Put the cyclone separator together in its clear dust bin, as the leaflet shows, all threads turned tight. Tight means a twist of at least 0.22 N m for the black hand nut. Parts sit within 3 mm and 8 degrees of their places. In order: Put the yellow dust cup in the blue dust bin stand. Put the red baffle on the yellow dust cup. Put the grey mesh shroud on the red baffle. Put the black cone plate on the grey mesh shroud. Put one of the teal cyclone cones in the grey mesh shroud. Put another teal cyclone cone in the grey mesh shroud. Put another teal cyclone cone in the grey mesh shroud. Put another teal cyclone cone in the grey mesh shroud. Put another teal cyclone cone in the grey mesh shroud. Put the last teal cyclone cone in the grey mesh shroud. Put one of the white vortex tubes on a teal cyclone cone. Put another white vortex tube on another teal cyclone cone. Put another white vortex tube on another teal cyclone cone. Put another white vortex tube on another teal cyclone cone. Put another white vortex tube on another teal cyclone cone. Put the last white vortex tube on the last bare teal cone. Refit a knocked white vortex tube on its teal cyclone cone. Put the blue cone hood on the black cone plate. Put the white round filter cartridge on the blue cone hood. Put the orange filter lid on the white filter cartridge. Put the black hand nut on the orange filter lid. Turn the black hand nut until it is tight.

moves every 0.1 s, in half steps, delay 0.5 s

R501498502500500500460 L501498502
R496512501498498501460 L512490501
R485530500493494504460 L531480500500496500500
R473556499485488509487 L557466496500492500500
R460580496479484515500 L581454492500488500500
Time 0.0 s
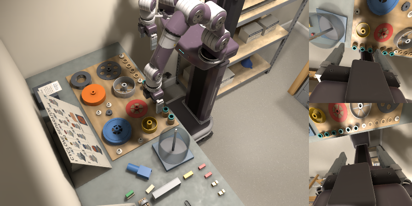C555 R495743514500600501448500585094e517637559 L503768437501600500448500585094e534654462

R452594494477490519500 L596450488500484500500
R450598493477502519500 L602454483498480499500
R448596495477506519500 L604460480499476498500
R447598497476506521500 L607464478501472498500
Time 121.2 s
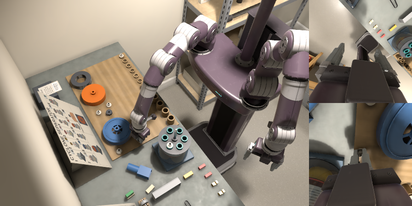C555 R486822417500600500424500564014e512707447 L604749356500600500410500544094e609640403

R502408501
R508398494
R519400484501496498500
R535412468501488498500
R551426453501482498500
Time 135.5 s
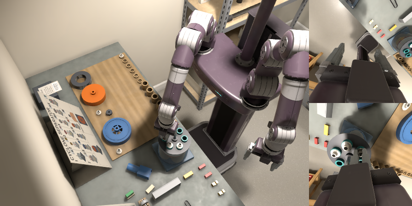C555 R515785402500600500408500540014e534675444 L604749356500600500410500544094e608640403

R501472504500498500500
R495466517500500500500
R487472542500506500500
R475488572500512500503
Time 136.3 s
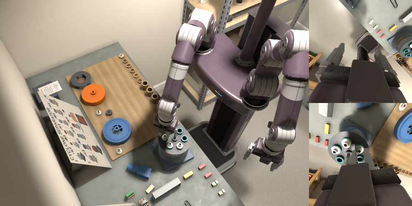C555 R514780404500600500408500540024e535672446 L604749356500600500410500544094e608640403

R461518610502530501500
R462518608502532501500
R461520610502534501500
R461520612502536501500
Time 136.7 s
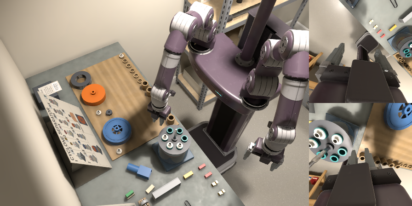C555 R507782423500600499415500553027e530666455 L604749356500600500410500544094e608640403

R461520610502538501500
R462520608502540501500
R462518608501540502500
R462518608501540502500
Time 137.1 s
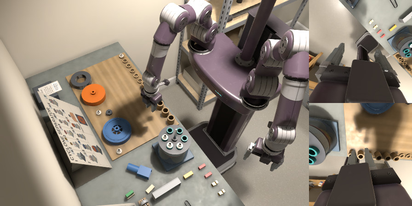C555 R499786446500600500429500571027e521665465 L604749356500600500410500544094e608640403

R464520606502540501500e456514567 Le500502500
R462520608502540501500
R461520610502540501500
R461518610502538501500
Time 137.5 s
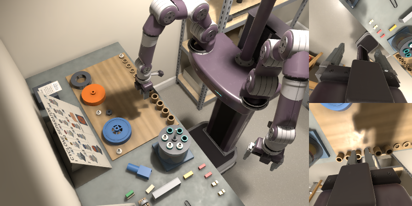C555 R490790468501600500452501588027e512666477 L604749356500600500410500544094e608640403

R461518610502538501500
R461518610501536502500
R462518608501534502500
R464518608502532501500
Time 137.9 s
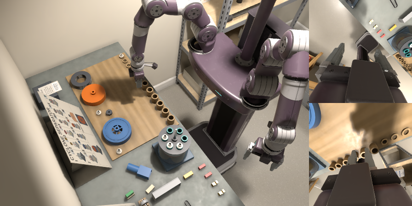C555 R481795493501600499482501598027e501670496 L604749356500600500410500544094e609640403

R461518610504530501500
R461520610504528501500
R461520610502528501500
R462518608502526501500
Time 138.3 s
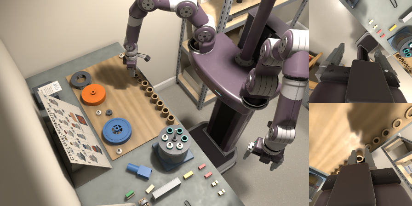C555 R473799512500600499506501600027e497674509 L604749356500600500410500544094e609640403

R462516608502524501500
R462518606501520502500
R463518602501518502500
R469514587504516501500
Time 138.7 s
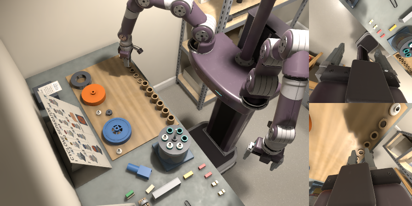C555 R465803535500600499527501596027e495681524 L604749357500600500410500544094e609640403

R481508559504510501500
R489504532502506501500
R494500515
R498498506
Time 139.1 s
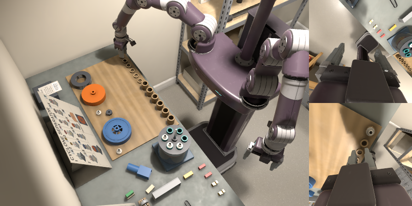C555 R457807557500600499543501590027e494692537 L604749357500600500410500544094e609640403

R499498502501500502500
hold
hold
hold
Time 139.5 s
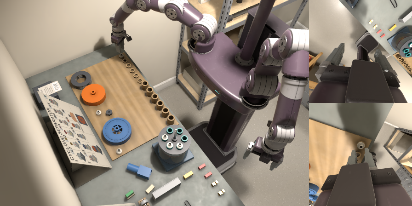C555 R453809568501600499549500587027e494701544 L604749357500600500410500544094e608640403

hold
hold
R503496497
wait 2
R502498499
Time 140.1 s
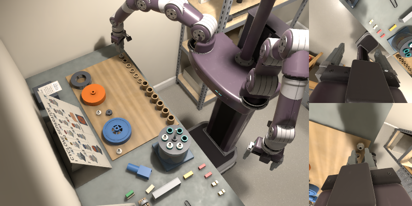C555 R452809569500600500549500587027e494701544 L604749357500600500410500544094e608640403

hold
R502500499
R502516499
R502532499
R502544499
R502544501
R502534501
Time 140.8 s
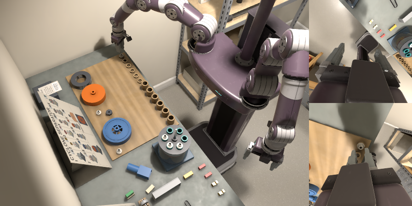C555 R452809568500600500549500587027e494701544 L604749357500600500410500544094e608640403

R502520501
R502508499
hold
R502498499
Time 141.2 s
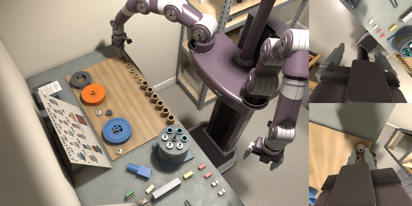C555 R453815568500600500549500587027e494707544 L604749357500600500410500544094e609640403

R502498501500500500473
hold
hold
R502498499
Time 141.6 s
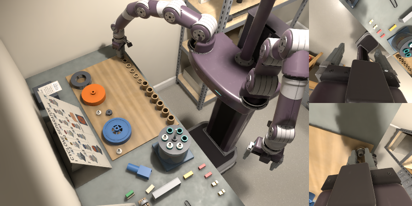C555 R453821568500600500549500587027e493712545 L604749357500600500410500544094e608640403

R502494499
R503482497
R507466489
R522458462500496500500
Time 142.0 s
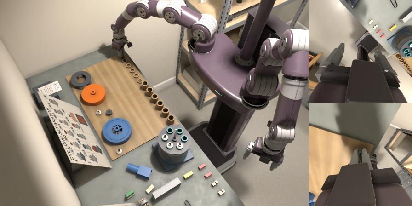C555 R453821568500600500549500587014e493712545 L604749357500600500410500544094e608640403

R540458432500492500500
R552462412500488500500
R556468405499484498500
R556474403499482498500
R558476404499480498500
